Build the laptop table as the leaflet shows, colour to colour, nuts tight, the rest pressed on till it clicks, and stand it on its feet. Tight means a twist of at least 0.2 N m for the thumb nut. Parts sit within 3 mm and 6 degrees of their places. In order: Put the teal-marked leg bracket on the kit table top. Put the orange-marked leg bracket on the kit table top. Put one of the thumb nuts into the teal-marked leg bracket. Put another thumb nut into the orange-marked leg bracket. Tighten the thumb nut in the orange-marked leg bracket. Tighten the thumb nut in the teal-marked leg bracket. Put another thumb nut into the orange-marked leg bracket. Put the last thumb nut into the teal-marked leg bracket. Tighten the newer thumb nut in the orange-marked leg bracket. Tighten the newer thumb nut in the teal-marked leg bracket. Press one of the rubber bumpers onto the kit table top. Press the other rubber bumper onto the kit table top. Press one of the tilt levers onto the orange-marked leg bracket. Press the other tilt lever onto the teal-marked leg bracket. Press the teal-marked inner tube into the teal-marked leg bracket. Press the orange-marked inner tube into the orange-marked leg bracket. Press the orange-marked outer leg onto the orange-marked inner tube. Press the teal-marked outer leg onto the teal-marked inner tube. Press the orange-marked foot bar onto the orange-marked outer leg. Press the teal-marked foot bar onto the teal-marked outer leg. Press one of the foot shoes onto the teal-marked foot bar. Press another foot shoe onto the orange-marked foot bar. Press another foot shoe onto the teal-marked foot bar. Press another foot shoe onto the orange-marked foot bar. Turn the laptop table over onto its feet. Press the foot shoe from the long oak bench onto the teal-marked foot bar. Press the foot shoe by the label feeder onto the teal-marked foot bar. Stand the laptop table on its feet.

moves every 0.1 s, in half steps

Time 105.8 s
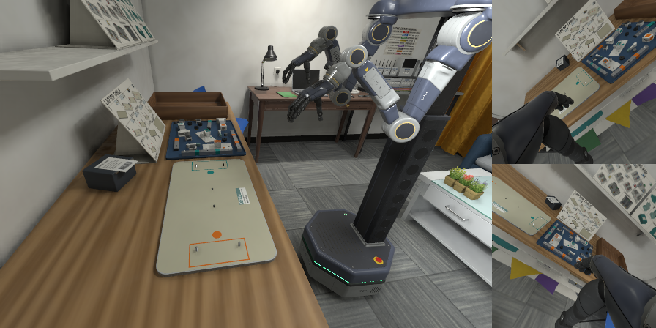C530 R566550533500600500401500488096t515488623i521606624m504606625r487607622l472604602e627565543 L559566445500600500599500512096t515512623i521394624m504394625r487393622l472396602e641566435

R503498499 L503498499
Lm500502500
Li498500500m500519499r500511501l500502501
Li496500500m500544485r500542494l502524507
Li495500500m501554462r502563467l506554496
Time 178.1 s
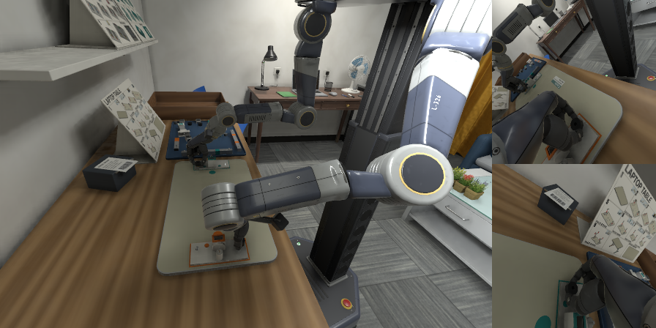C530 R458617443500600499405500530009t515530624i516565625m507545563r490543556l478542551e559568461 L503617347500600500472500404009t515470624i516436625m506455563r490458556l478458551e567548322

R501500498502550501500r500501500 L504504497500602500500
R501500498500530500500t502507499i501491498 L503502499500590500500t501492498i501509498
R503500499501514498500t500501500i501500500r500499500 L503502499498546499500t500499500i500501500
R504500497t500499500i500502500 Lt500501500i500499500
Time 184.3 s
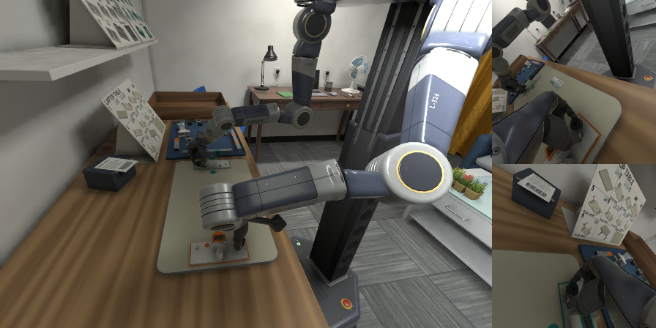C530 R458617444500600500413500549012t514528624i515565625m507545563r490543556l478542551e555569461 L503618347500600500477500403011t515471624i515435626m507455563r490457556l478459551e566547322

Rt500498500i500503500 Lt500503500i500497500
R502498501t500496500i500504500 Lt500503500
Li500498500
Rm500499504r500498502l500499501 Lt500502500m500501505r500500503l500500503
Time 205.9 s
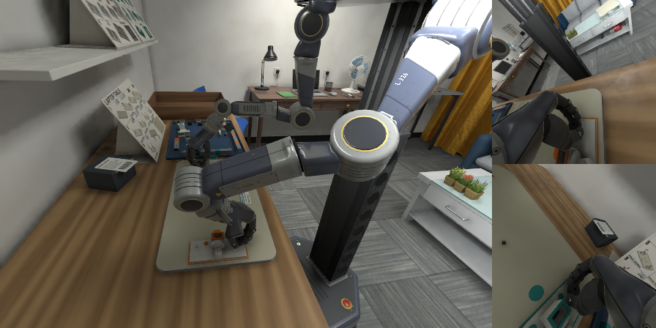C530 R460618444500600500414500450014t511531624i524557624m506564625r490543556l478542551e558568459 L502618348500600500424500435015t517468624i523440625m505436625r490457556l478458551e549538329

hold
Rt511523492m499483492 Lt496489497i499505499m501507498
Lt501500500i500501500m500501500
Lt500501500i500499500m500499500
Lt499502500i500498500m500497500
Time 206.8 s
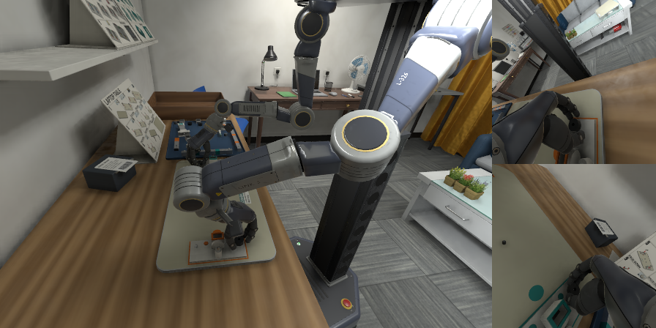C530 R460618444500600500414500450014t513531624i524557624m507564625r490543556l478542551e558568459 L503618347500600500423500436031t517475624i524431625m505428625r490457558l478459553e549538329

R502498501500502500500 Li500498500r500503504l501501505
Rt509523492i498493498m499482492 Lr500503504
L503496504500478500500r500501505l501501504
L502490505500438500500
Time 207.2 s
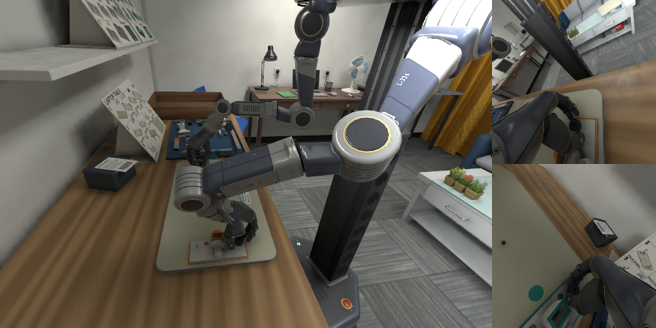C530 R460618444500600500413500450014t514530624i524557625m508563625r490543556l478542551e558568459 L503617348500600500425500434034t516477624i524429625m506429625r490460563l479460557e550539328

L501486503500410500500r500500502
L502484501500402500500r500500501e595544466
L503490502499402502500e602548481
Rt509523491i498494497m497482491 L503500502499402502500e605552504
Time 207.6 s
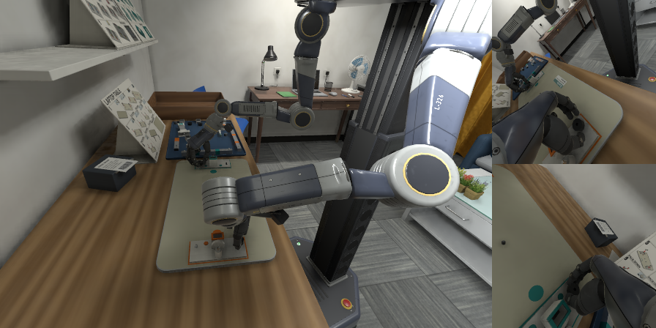C530 R460618444500600500413500450014t514530624i524557625m508563625r490543556l478542551e558568459 L502615348500600499483499402034t516478624i524429625m506429625r490460566l479461559e571549321

L503508502502402501500
L503514502502404501500
L503510504500426500500
L501504503500466500500
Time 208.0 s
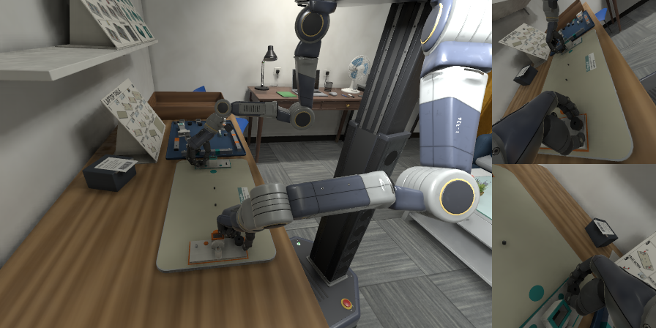C530 R460618444500600500414500450014t515531624i523558624m506563625r490543556l478542551e558568459 L503617348500600500553500415034t516478624i524429625m506429625r490460566l479461559e591560330

hold
hold
hold
L503498502
hold
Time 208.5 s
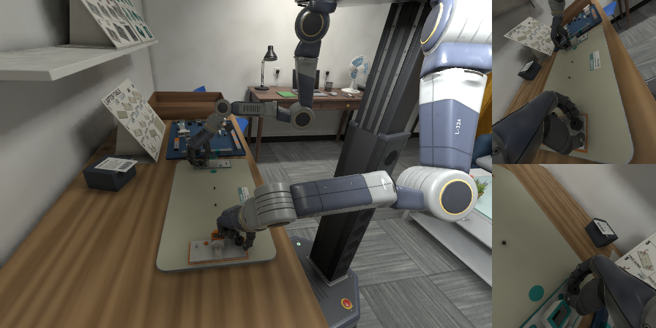C530 R460618444500600500414500450014t515531624i523558624m506563625r490543556l478542551e558568459 L503617348500600500560500420034t516478624i524429625m506429625r490460566l479461559e591561331

Rt506522492i499494498 Lt499496500i500504500m501504500
hold
Li500504500m500504500
Lt500497500i500504500m500505500
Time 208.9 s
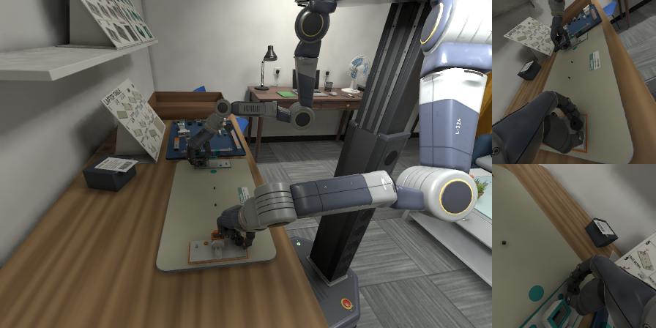C530 R460618444500600500414500450014t515531624i523558624m506563625r490543556l478542551e558568459 L503617348500600500560500420026t515474624i524434625m506433625r490460566l479461559e591561331

Li500504500
Lt500497500i500505500m500499500
Lt500497501i500499500m500499500
Li500499500
Lt500496500
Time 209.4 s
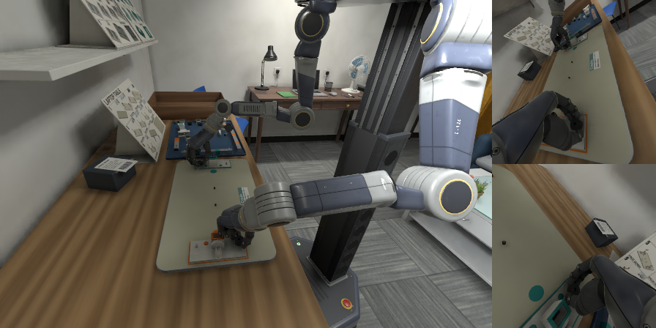C530 R460618444500600500414500450014t515531624i523558624m506563625r490543556l478542551e558568459 L503617348500600500560500420022t515470625i524434626m506433626r490460566l479461559e591561331

Rt505522492i499495498 Lt500494500
R503498504500508500500 L502500501500512500500t500495499i499503499m500503499
R504498509500518500500 L502500501499536502500t501486496i499508498m500508498r500500498l500500499
R504498509500526500500 L502500501499554502500t502478491i498512496m499512495r500500497l500500497
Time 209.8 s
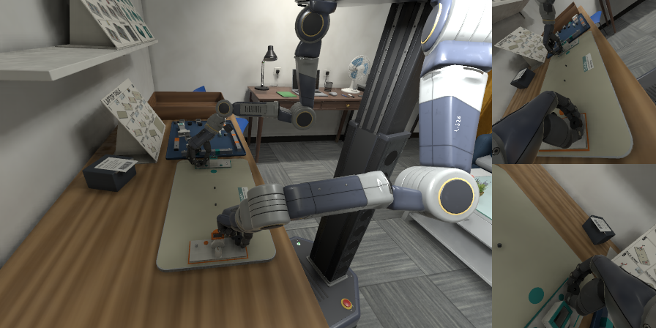C530 R460618445500600500410500457014t514531623i523558624m506563625r490543556l478542551e559568459 L503618348500600500544500410018t516467624i524435625m506433626r490460565l479461559e588559328

R502498505500528500500 L502500501500558500500t502476490i498513496m499514495r500500497l501500497
R502498505502528501500 L502500501500558500500t500478491i498513496r500500497
R502498505502528501500 L502498501500560500500t498479491m500512495r500500497l501499498e433460477
R502496505499522502500t506522492i500496499 L503498499500546500500t495479491l500500498
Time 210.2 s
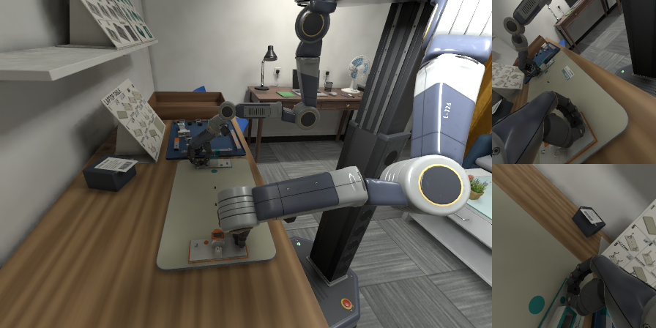C530 R460618445500600500403500475014t513531623i523557624m506564625r490543556l478542551e562568459 L502618348499600500501500400014t522465624i524435625m505436625r490460561l479460555e575551322

L504498500498522499500i498514496r500500497l500500498
Lt491480492i498515495m501509496l500500498
Ri499498499m499481490
Lt489480491r500499498l500499498
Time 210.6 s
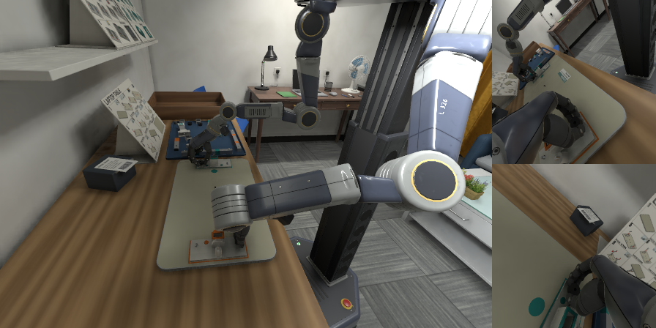C530 R460618445500600500403500477014t513530623i524557624m506564625r490543556l478542551e563568459 L502618348500600500496500400014t522465624i523435625m505437624r490460559l479460553e572550322

hold
Lt488480491
Rt504512497i500499500m500490496 Lt495490497i500507498m500505498
Rt500499500i501500500m500499500 Lt501500500i500499500m500501500r500501501l500500501
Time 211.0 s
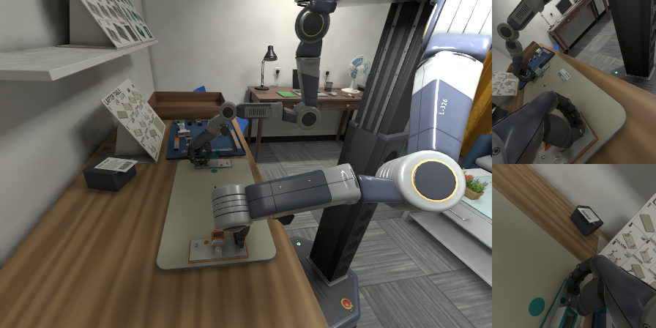C530 R460618445500600500403500477015t512530624i524557624m505564625r490543556l478542551e563568459 L502618348500600500497500400015t521465624i523435625m505436624r490459557l479460552e572550322

Rt500499500i500501500m500501500 Lt501501500i500498500m500499500
Rt500498500i500503500m500502500 Lt500502500i500497500m500497500r500500501
Rt500497500i500504500m500503500 L503498499500500500500t499503500i500497500m500497500
Rt501493500i501511500m500508500r500499502l500499501 Lt498510500i500493500m500492500r500500502l500500501
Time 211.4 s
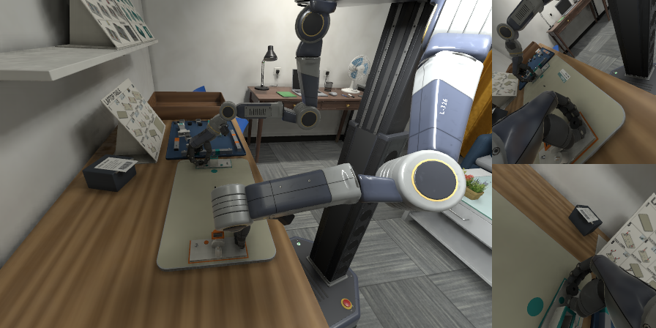C530 R460617446499600500402499478022t512527624i524561625m506568626r490543556l478542551e563568459 L502617348500600500496500400022t522469624i523431625m505432625r490460558l478460553e572550322

Rt502490500i500517500m500509500r500497503l500500503 Lt496511500i500495500m501490500l501501504
Rt502489501i499512501r500498506l500499503 L502500501t495509500m501494500r499499504
R505502498t502490501r500499504l501498506 Lt495505500m501499500r500500504l500500503
Rt502491501m501500500 Lr500500504l500500503
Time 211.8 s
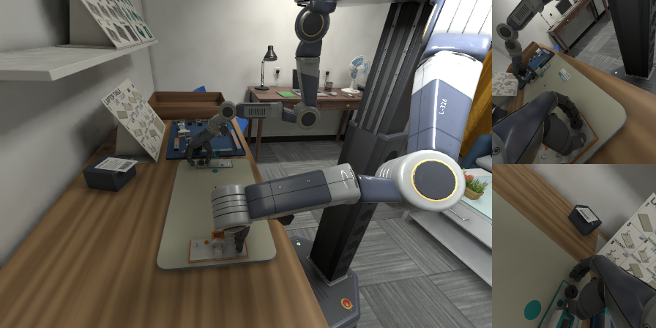C530 R460617446499600500402499478041t514519624i524575626m506576626r490540561l478540556e563568459 L502618348500600500496500400039t517479624i523427625m506425625r490460563l479460557e572550322

Rt503493500m501500500r500500502 Lr500500502l500500502
Rr500500502l500500502 Lr500500502
Rr500500502 L503496502500480500500l500500501
Rr500500502 L504490505500444500500
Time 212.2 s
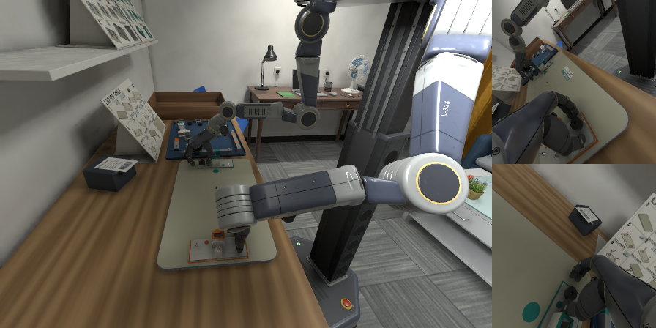C530 R460617446500600500402500478044t516516624i524575626m507575626r490540564l478539559e563568459 L502617348500600500509500400039t516480624i523427625m506426625r490460565l479460559e574551322

Rt501497500r500500502 L506492506500420500500r500500501
Rt501498500r500500502 L504502505500414500500
L501504503500434500500e560532540
Rt501499501 L502500501500470500500
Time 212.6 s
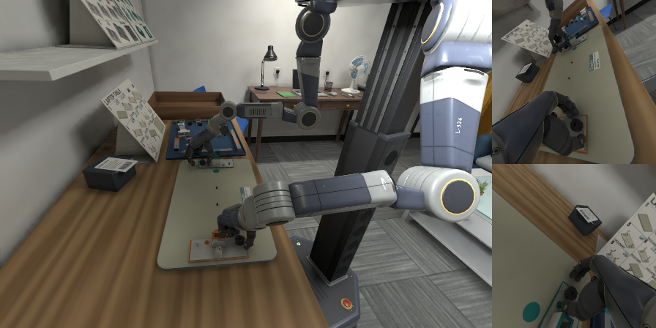C530 R460617446499600500402499478043t516517624i524575626m507575626r490540566l478539559e563568459 L503617349500600500559500419039t516480624i523427625m506426625r490460566l478460559e591560330

L502500501
Rt500499500 L500500500499500502500
hold
Rt500500499
hold
Rt499500500 L502500501
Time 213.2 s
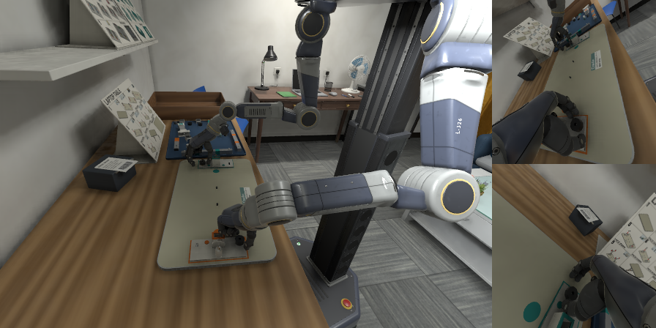C530 R460617445500600500402500478043t516517624i524575626m507575626r490540566l478539559e563568459 L503617349500600500560500420039t516480624i523427625m506426625r490460566l478460559e592560331

Rt500500501 L501500498500502500500
L502500497t499496501i500505500m500504501
L503500499500502500500
Rt500499500 Lt499496500i500505500m500505500
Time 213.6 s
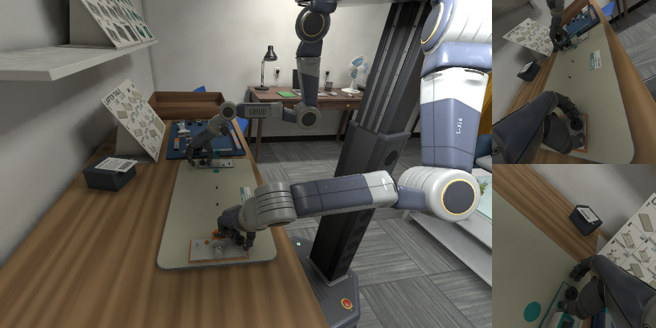C530 R460617445500600500402500478042t515518625i524575626m507575626r490540566l478539559e563568459 L503618348500600500558500419033t515477625i523430626m506429626r490460566l478460559e591560330

Lt500495500i500505500m500506500
Lt500495500i500505500m500506500
Lt500495500i500505500m500505500
Rt499499500 Lt500495500i500501500m500506500
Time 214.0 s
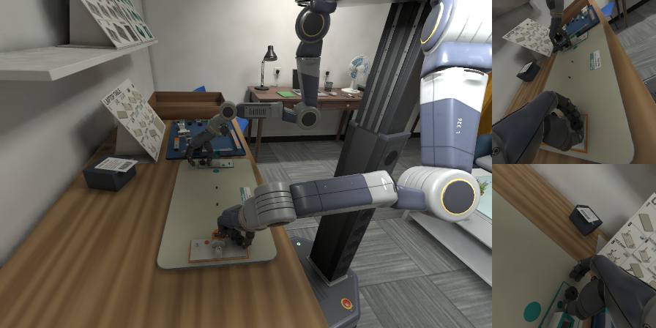C530 R460617445500600500402500478042t515518624i524575626m507575626r490540566l478539559e563568459 L503618348500600500558500419022t515472625i524435626m506435626r490460566l478460559e591560330

Lt500495500m500501500
Lt500496499i500504499m500503499
Lt501487496i499509498m500507497r500499498l501500498
Lt502482493i499512496m500510495r500500497
Lt502483494r500500497l501500497
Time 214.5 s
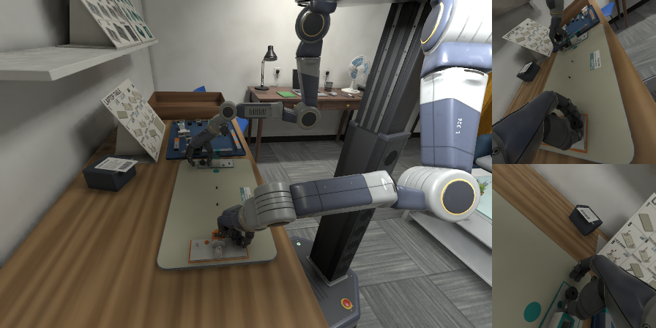C530 R460617445500600500402500478042t515518624i524575626m507575626r490540566l478539559e563568459 L503618348500600500558500419018t515469624i524436626m506437626r490460564l479460558e591560330

Rt499500500 L502498501500512500500t502482494i498512497m500511496r500500497
L503498499500534500500t502481494r500500497l500500498
L503498499500550500500t502480493i497512496r500500497l500500498
L503498499500556500500t501478492i497514495m499512495r500500497l500500498
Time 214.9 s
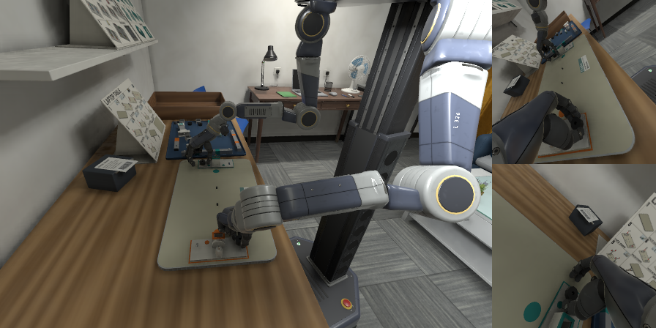C530 R460617445500600500402500478042t515518624i524575626m507575626r490540566l478539559e563568459 L502618348500600500539500408016t518468624i524437626m506438625r491460561l479460555e585557326

L503498499500556500500t498476491i497516495m499512495r500500497l500499498
L504498500500556500500l500499498
L504498500500544500500t494477491i498517494r499499498l500499498
L504498500501522498500t491478491l500499498
